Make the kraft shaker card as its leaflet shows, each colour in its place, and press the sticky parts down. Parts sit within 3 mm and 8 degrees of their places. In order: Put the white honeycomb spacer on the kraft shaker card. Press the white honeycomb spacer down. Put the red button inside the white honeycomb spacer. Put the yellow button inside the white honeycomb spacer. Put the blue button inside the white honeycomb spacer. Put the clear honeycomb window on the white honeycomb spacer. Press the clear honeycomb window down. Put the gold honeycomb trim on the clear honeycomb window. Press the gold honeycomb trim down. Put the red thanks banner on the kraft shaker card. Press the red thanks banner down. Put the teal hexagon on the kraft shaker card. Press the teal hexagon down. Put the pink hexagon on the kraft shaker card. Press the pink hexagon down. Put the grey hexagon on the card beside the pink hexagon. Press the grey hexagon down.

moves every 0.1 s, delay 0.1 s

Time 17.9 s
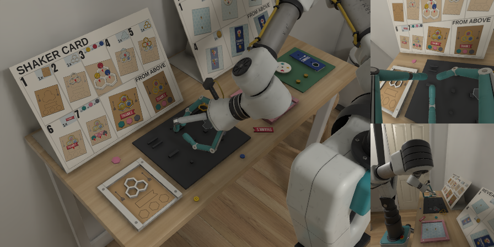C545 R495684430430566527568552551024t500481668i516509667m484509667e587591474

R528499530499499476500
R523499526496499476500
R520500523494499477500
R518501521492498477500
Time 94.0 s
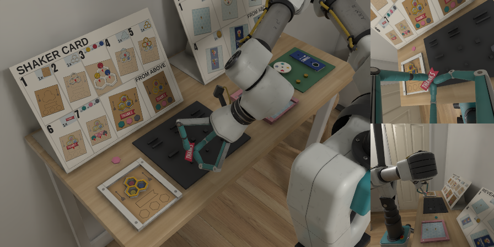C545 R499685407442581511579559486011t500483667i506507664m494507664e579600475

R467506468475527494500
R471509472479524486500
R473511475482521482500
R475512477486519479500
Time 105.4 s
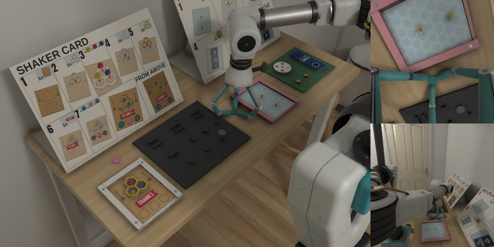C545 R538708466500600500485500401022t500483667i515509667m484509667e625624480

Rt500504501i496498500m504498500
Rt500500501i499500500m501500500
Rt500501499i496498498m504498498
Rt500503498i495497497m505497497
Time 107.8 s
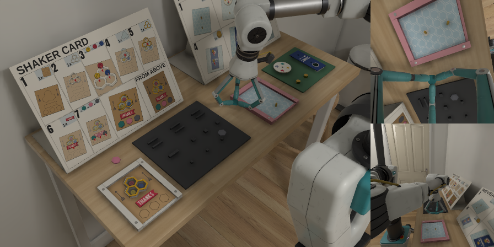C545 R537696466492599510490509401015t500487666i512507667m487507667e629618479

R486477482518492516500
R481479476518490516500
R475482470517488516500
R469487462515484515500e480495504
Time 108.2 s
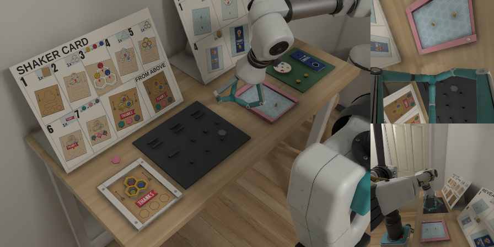C545 R532689462473592528495528404015t500487666i512507667m487507667e631616478

R465492455513481513500e469496506
R461495448510478509500e456496507
R460498444507476505500e449498506
R460499442506475503500e445498504
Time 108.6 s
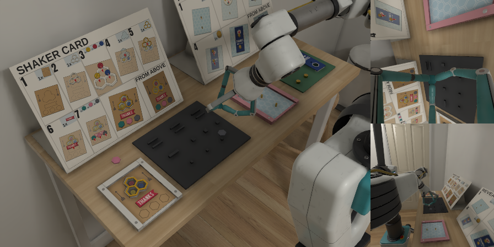C545 R519685450453581535508543410015t500487666i512507667m487507667e620614480

R462500441507475503500e445498503
R462500441508474504500e444500499
R462499441509474505500e444501496
R463499440509474506500e444502492
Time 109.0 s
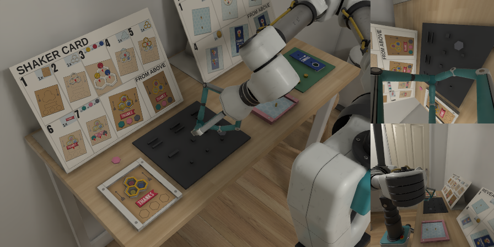C545 R505684431442577526531551420015t500487666i512507667m487507667e600613481

R465499440508475505500e445501489
R467500440506475499500e445495484
R469501442504477491500e444488480
R472503447503479484500t500506497i493496497e447484478
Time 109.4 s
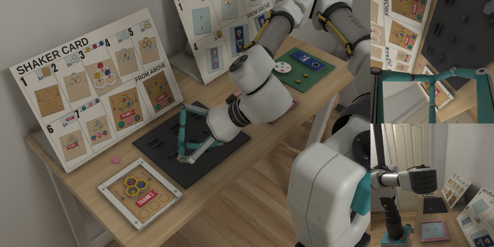C545 R493684411433573515550559437015t500487666i512507667m487507667e579612477

R475505452502481480500
R477507458502484478500
R477509462501486477500
R478512465501487477500
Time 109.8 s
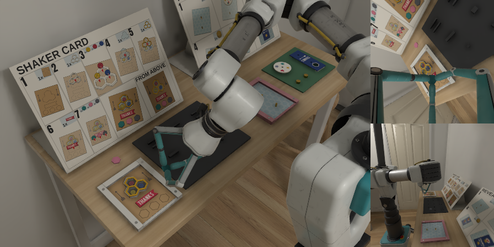C545 R485687394447585504573548452015t500487666i512507667m487507667e560607469

R480514468501489476500
R483514473501491476500
R485513478501493476500m507495496
R487514480501493478500
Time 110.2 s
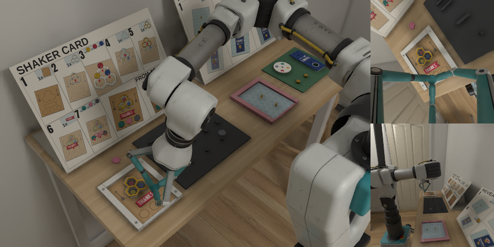C545 R480692384472596500589526463015t500487666i512507667m487507667e544609459

R488515481501494480500
R489515483501495485500
R491513485501496489500
R495508490
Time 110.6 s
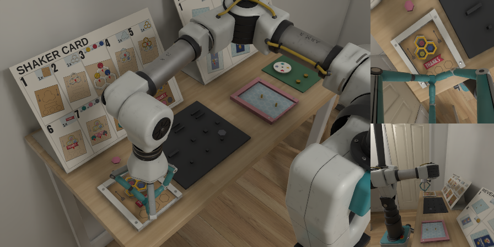C545 R477697378495600500595505470015t500487666i512507667m487507667e533613448

R497504494
hold
hold
hold
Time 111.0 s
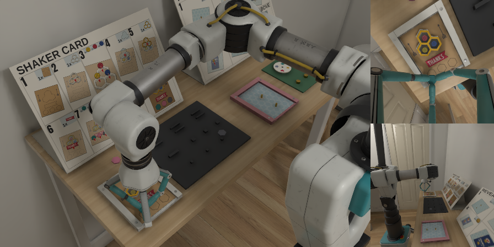C545 R476700375500600500596500472015t500487666i512507667m487507667e529615445

R500504501500499500500
R500509503
R499514503500498500500
R499515502
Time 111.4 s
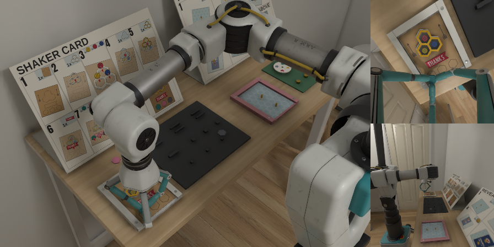C545 R476702376500600500596500473015t500487666i512507667m487507667e530616445

R500513500
R500509499
R500505499
hold
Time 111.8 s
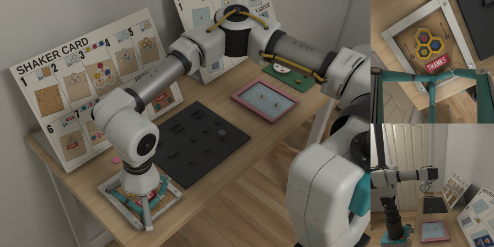C545 R475706377500600500597500474015t500487666i512507667m487507667e530619445

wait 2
R500500499t500504498i495497498m505496498
Rt500501499i498499499m502499499
Rt500499500i501500500m499500500
R500498499t500498500i501501500m499501500
R500496499
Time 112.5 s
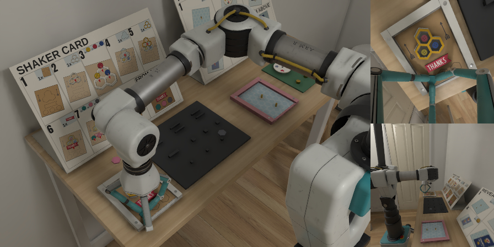C545 R475706377500600500597500474016t500487666i513507667m487507667e529619445

R500495499i501501500
R501495499t500499501
R500496499t500499501
R500497499t500499501
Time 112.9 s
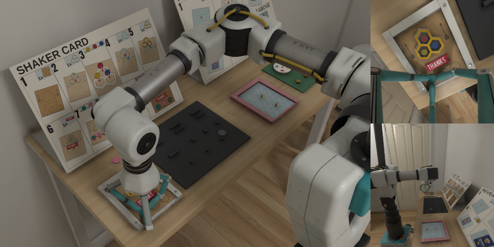C545 R475705377500600500597500474019t500485667i514508667m486508667e530618445

hold
Rt500502500i498499500m502499500
Rt500505500i496498500m504498500
Ri496498500m504498500
Rt500504500i496498500m504497500
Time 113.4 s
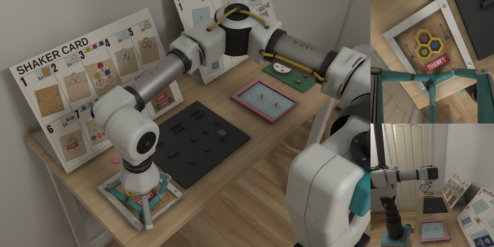C545 R475704377500600500597500474015t500487667i512507667m488507667e530618445

Rt500502499i498498499m502498499
Rt500501500i499499500m501499500
Rt500501499i498499499m502499499
Rt500504498i495498498m504498498
R499500498t500500501i500500501m500500501
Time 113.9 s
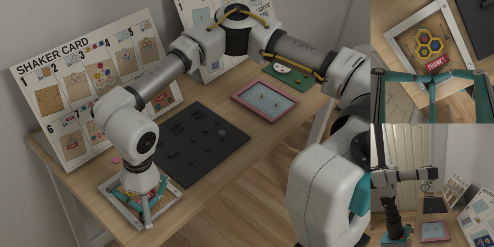C545 R475704377500600500597500474006t500491667i508505667m492505667e530618445

R499502498
R499505498
R500507499
R500508499
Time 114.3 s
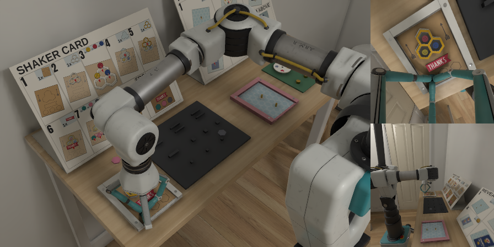C545 R475705377500600500597500474005t500491668i508505668m492504667e529618445

hold
hold
R501506499t500498502
hold
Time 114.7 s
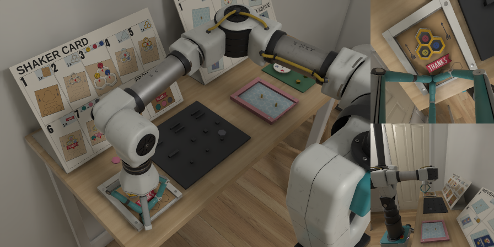C545 R475706377500600500596500474005t500492666i508505667m492505667e529619445

Rt500498503
Ri501500501
R501502499
R501496499t500497504i501500502m499501502
R501488499500497503500
R500481501500493509500
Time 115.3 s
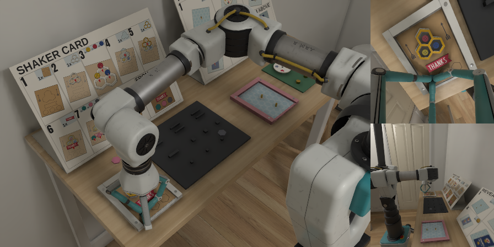C545 R475705377500600500597500474006t500491668i509505668m492505668e529619445

R499476502500488515500t500494500i504503499m496502499
R499477504501485519500t500490498i509506499m491505499
R498479507502482520500t500491498i509506499m491505499
R496479511504479521500e526481523
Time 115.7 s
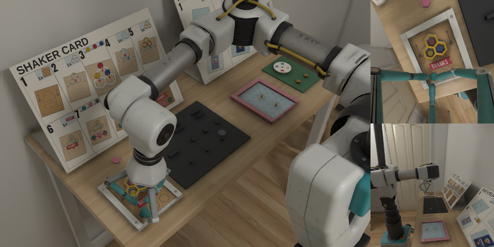C545 R474698378483599500598516487023t500481668i515509668m485509668e534614450

R494481515507475520500
R492482518511472519500i501500500
R490486522514469517500
R488488525518467515500
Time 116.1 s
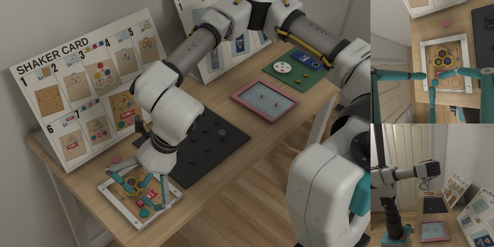C545 R470692383462592500591538517030t500478668i519511667m481511667e542608457

R487491527521465512500
R486494528524462508500
R486497529526461504500e514482505
R485498531527460500500
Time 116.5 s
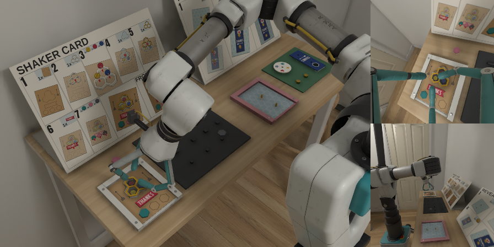C545 R465689393450586503570539560031t500478668i519511667m481511667e549603461

R485499531526460496500
R485500531525461491500
R486502530522462487500
R486503528518464484500
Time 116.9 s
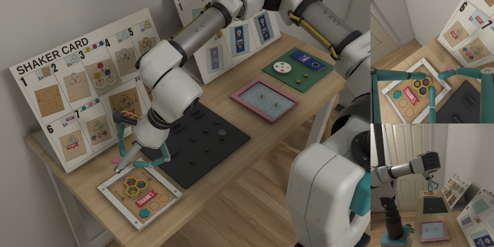C545 R460689404453588506537514592031t500478668i519511667m481511667e552598462

R486504526514466483500
R487506524510469481500
R488507523507472480500
R489508521504476479500
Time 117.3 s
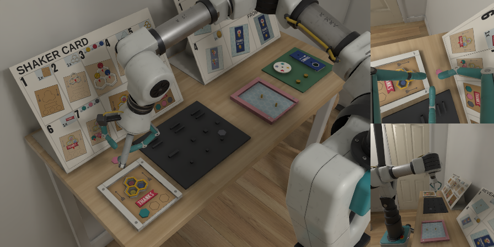C545 R457691413469595505501495600031t500478668i519511667m481511667e549599460

R490508518501479479500
R492508514499483480500
R494508511499487483500
R495508508499490488500
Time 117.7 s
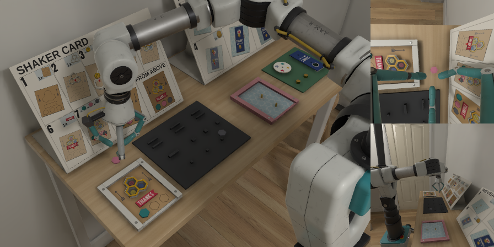C545 R456695419492600501477497597031t500478668i519511667m481511667e542606456

R497506506499493493500
hold
hold
hold
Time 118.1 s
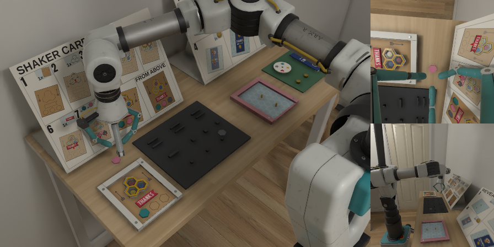C545 R455697421500600500469500595031t500478668i519511667m481511667e537609453

hold
R497505496
R495512494500502500500
R493520492500504500500
R494524493500505500500
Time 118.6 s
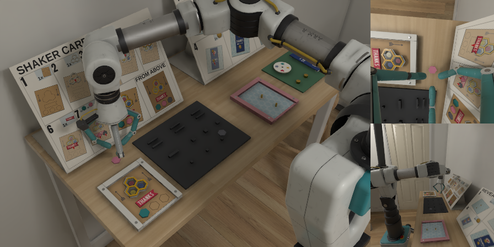C545 R455698420500600500469500595031t500478668i519511667m481511667e537611452

R496523495
R498519497
R499513498
R500509499
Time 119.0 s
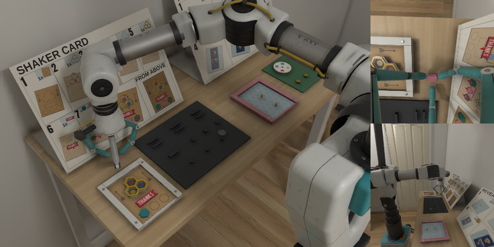C545 R453706419500600500473501596031t500478668i519511667m481511667e534615451

hold
hold
hold
Rt500503500i498499500m502499500
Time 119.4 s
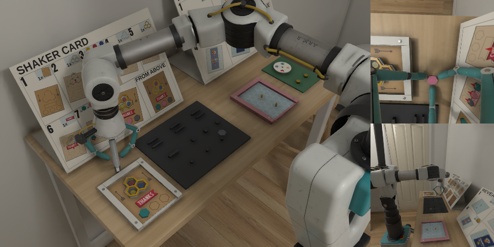C545 R453708419500600500473500596030t500479667i519511667m481511667e534616451

Rt500505500i496498500m504498500
Ri496498500m504498500
Rt500504500i496498500m504498500
R500500499t500504501i496498500m504497500
Rt500504501i496498500m504497500
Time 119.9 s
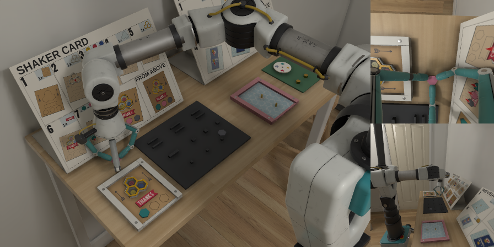C545 R453708419500600500473500596020t500484667i514508667m486508667e534616451

Rt500499501i499500500m501499500
Rt500501498i496498497m504498497
Rt500503498i495497497m505497497
Rt500503498
R500499498i496498498
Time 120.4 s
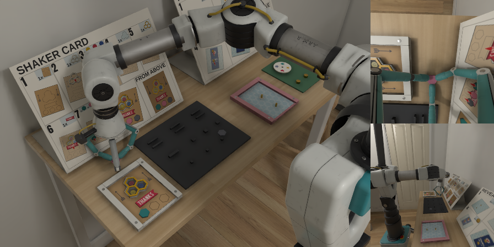C545 R453708419500600500473500596016t500487666i513507667m487507667e534616451

R500498498
R500495498
R500492498
R500489498t500502499i495497497m505497497
R500491499t500503499i494497497m506497497
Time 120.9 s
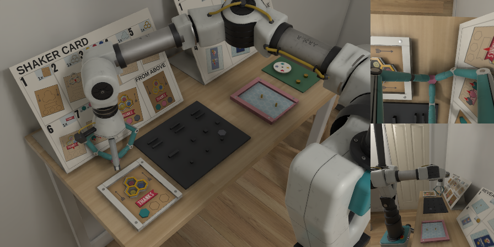C545 R453707419500600500473500596015t500487666i513507667m487507667e534616451

Rt500504498m507497496
Ri493496497
hold
hold
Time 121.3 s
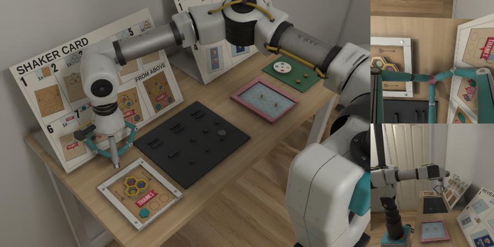C545 R453705419500600500473500596015t500487666i513507667m487507667e534615451

R501493499501501501500i493496496
R501486498501503502500
R502481497502507508500
R503479496502511514500
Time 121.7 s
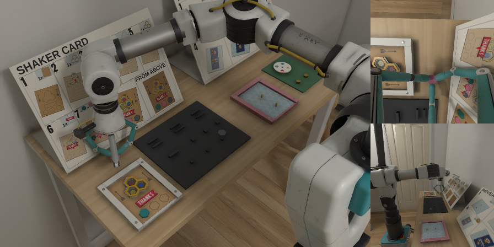C545 R453703419498600500475499597015t500487666i513507667m487507667e535613451

R504478494502515519500e527473520
R507478492501519521500
R510478487498523521500
R513480482495526521500
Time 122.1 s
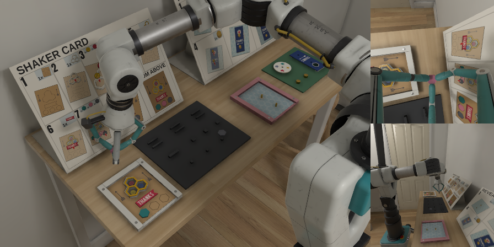C545 R453696418478597505494493600015t500487666i513507667m487507667e543605457

R516483478491530520500
R519487475488533519500
R521491472483537516500
R522494471480540514500
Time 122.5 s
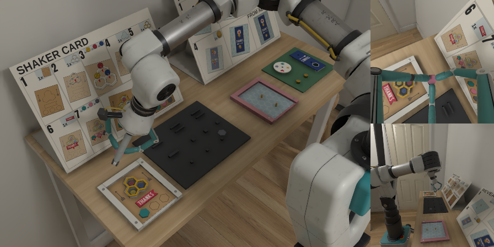C545 R457690411458591507528505596015t500487666i513507667m487507667e550597460

R522497470477542510500
R522499469475543506500
R522501469474543501500e497511502
R522503470474542497500e494510499
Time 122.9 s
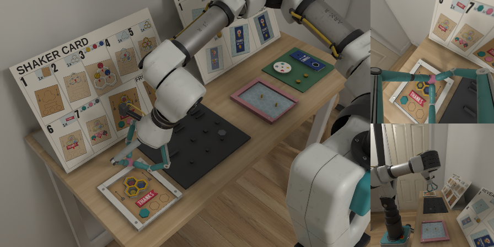C545 R464689401451587506565532568015t500487666i513507667m487507667e553596462

R521505471477541492500e489510496
R520506472479539488500
R518509473483536485500
R517511476486532482500
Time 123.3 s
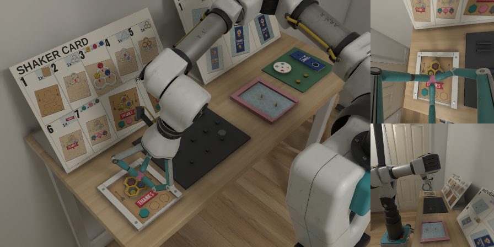C545 R471691392461592502590538522015t500487666i513507667m487507667e549600460

R515511477490528480500
R514512480493525480500
R511511483496520480500
R509511486498516481500
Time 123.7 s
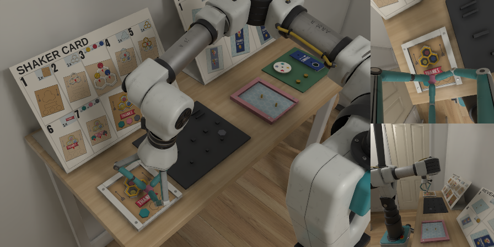C545 R477696385482598501598518488015t500487666i513507667m487507667e542604456

R507510488499512484500
R506508490499509489500
R504505493500506494500
hold
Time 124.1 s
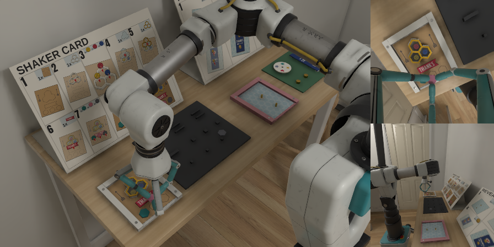C545 R481699382499600500597501474015t500487666i513507667m487507667e535608450

hold
hold
hold
R500505500
R499510500
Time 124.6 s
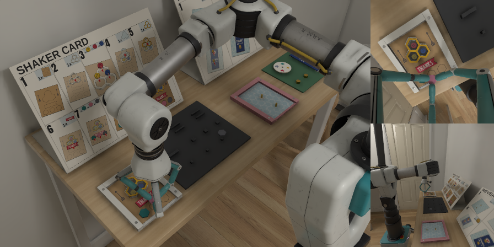C545 R481700381500600500596500472015t500487666i513507667m487507667e535608450

R499514501
R499515500
R500513499
R500510499
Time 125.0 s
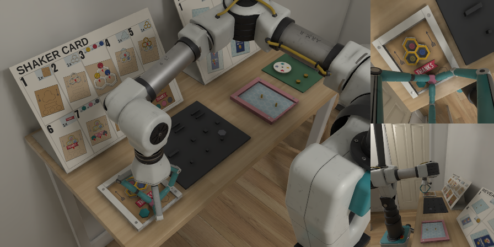C545 R481704382500600500596500472015t500487666i513507667m487507667e534611450

hold
hold
hold
hold
hold
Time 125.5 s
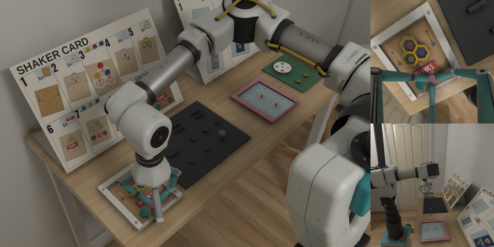C545 R481706382500600500596500472015t500487666i513507667m487507667e534612450

R500500499t500503498i495497497m505497497
Rt500501499i498499499m502499499
R500499499t500499500i501500500m499500500
R500498499i501501500m499501500
R500496499t500498500
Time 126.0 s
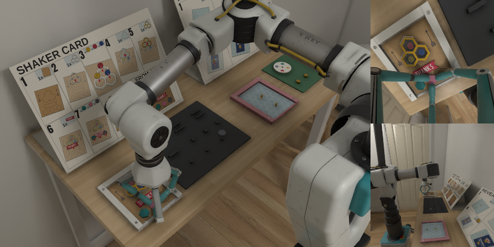C545 R481706382500600500596500472016t500487665i513507667m487507667e534612450

R500495498t500499500i501501500m499501500
R500494498t500498501
Ri501500501m499501501
Rt500499502
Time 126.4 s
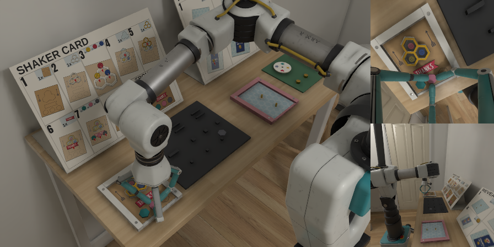C545 R481705382500600500596500472019t500485666i514508667m486508667e534611450

Rt500499501
Rt500504501i496498500m504497500
Rt500505500i495498500
Rt500505500i495498500m504497500
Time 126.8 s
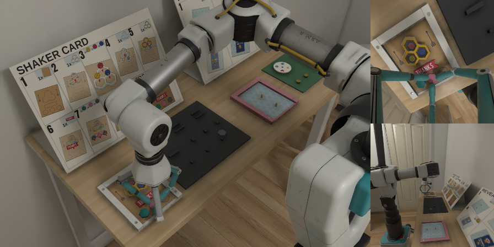C545 R481704382500600500596500472016t500486668i513507668m488507668e534611450

Rt500501499i499499499m501500499
Rt500503498i496498498m504498498
Rt500501500i499499500m501500500
Rt500503499i497498499m503498499
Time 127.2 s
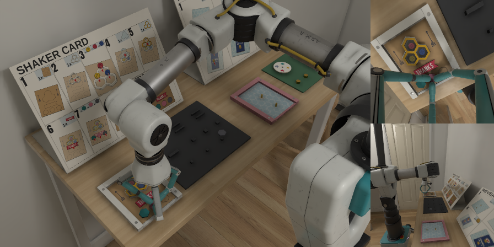C545 R481704382500600500596500472007t500490666i508505666m492505666e534611450

Rt500505498i495497497m505497497
R500501499t500500501i499500500m501500500
R499504499i502501502m498501502
R499506500
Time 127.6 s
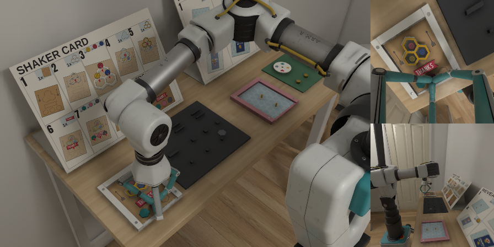C545 R481705382500600500596500472002t500492666i506503666m494504666e534611450

R499508499
R500507499
hold
Rt500498502i501501501
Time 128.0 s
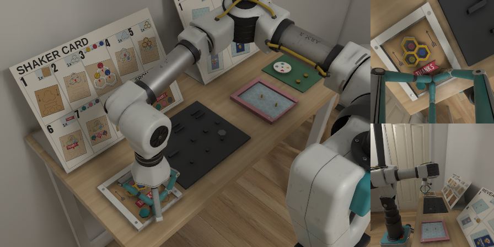C545 R481706382500600500596500472004t500492666i508504666m492504666e534612450

Rt500498503
Ri501501502m499501502
Rt500498504
R500505499t500497504
R501499499t500497504i501501502
R501492499500500501500t500496504m499500502
R502483500500499506500t500496504i501501502
